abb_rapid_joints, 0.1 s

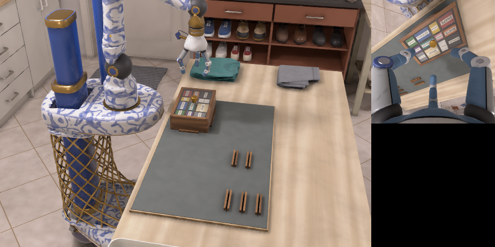R joints 9 -6 9 115 1 72 -31, 374 4 232, -2 1 -100, 86 51 -2, 80, tips 0 -48 147, 41 24 147, -42 24 147. Torso joints 496. Base. Camera 641 -1584 1038, -16 82 -55, 98 19 0
MoveAbsJ [9.0,-5.9,8.7,115.0,1.3,72.1,-31.5], vmax, fine, tool0;
g_MoveTo 79.9;
Set_thumb [0.0,-48.1,146.6];
Set_index [41.4,23.9,146.5];
Set_middle [-41.6,24.0,146.7];
Set_torso [496.0];
Set_base [0.0,0.0,0.0];

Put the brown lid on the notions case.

Stop;
